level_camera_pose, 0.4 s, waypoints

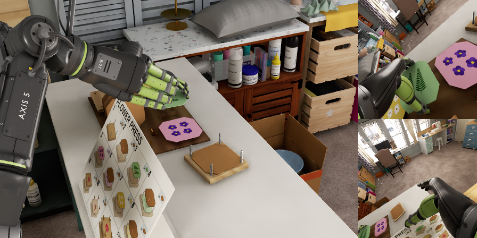R -79 391 758, 25 63 73, 91 11 -40, 96, tips 15 -12 123, 21 106 124, 4 106 125, -13 107 122, -28 104 102. L -68 811 1385, 1 100 2, -95 2 -33, 96, tips 15 22 117, 21 -116 118, 4 -116 119, -13 -115 117, -28 -108 100. Base. Camera 870, -2 54 84, 100 4 0
R480598439525563573591511460096t500500500i500500500m500500500r500500500l500500500 L483703596501600502405502467096t500500500i500500500m500500500r500500500l500500500 B500500500

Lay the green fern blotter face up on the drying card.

L494698584501600501400501492096t499499500i500505502r500501500
